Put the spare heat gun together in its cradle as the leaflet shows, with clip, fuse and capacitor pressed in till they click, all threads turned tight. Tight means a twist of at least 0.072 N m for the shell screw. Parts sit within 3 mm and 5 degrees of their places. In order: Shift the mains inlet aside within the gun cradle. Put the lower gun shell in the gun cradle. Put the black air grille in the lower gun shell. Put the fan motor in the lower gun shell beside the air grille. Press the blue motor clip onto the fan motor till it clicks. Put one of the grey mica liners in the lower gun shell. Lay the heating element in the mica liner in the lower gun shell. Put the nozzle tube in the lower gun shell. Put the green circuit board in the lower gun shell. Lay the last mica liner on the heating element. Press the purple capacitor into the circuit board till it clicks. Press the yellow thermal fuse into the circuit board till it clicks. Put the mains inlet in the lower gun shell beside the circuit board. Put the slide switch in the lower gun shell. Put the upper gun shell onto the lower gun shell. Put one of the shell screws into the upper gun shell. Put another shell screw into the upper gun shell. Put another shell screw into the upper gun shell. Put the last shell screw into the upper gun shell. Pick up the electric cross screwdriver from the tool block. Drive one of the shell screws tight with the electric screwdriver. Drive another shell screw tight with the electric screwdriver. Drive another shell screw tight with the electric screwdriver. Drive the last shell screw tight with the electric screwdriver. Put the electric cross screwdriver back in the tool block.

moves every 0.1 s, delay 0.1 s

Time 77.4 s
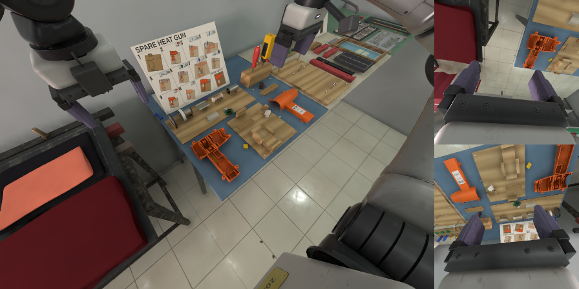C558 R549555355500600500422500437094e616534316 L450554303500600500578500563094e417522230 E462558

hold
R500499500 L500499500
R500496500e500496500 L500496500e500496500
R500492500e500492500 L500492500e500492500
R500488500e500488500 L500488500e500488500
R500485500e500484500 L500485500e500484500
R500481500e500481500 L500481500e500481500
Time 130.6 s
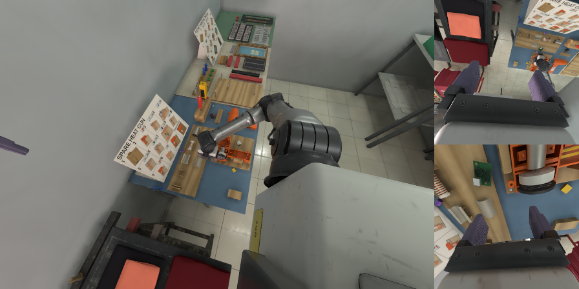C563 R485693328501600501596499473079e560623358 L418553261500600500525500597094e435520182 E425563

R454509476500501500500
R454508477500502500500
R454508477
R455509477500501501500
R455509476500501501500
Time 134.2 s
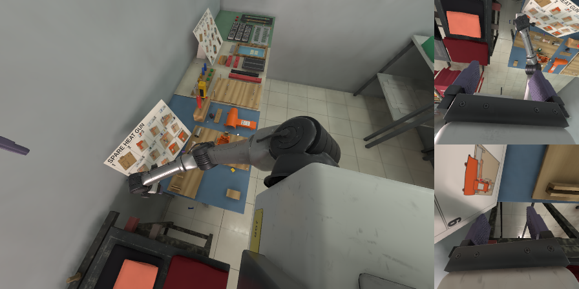C563 R415707284502600500600498497070e488640309 L418553261501600500525500597094e434520182 E425563

hold
hold
hold
hold
hold
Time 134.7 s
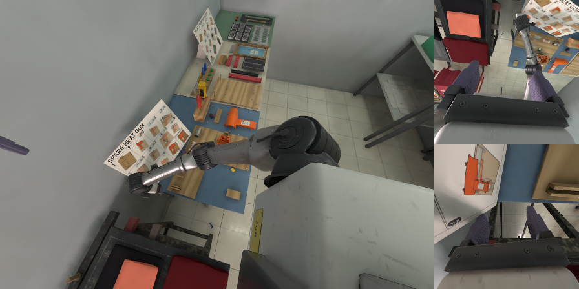C563 R415707284502600500600498498070e488640309 L418553261501600500525500597094e434520182 E425563

hold
hold
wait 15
R489502506
R495500505
R501497503
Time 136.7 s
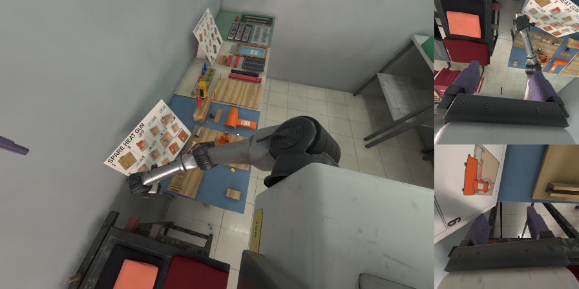C563 R416707284501600500600499498072e489640309 L418553261500600500525500597094e434520182 E425563

R506495502
R510495501
R513498498
R509499498
hold
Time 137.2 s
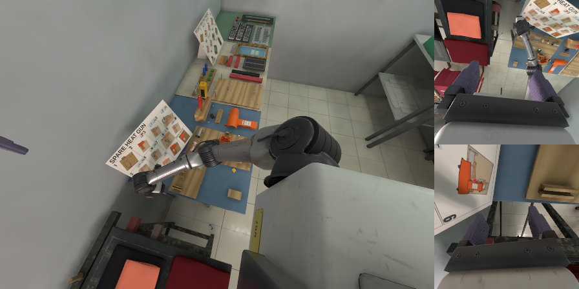C563 R420705284500600499600500499076e494643313 L418553261500600500525500597094e435520182 E425563

R501500500
hold
hold
hold
R497501493500505500500
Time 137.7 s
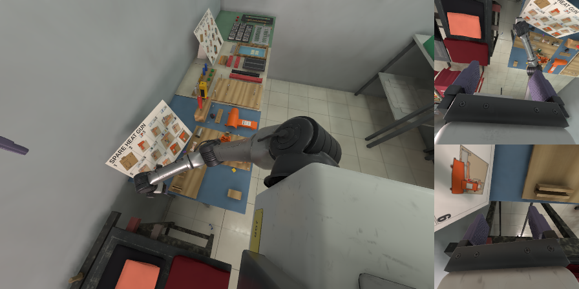C563 R421705283500600499600500499076e495643313 L418553261500600500525500597094e435520182 E425563

R493501486500511500500
R491501484500513500500
R489501488500513500500
R487502494501513500500
R485502499501512500500
